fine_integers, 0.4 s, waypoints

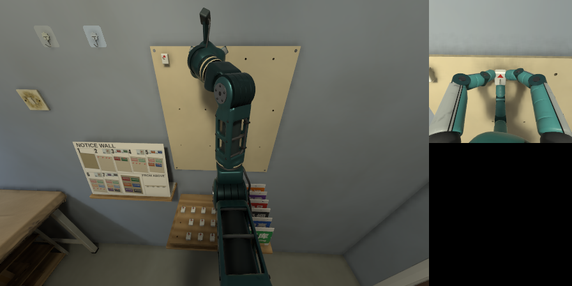R 59 616 707, 11 99 4, 87 -8 -49, 21, tips 0 -19 151, 16 9 151, -17 10 151. Base. Head 86 33. Camera 36 89 734, 6 84 -54, 100 -7 0
5904,61613,70704,-14309,-7378,-9198,2098,0,-1890,15139,1590,918,15128,-1655,955,15131,0,0,0,15010,5761

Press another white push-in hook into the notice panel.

5928,61914,70692,-14310,-7374,-9192,559,0,229,14027,-809,-882,13327,643,-743,13530,-1,0,-3,15004,5762
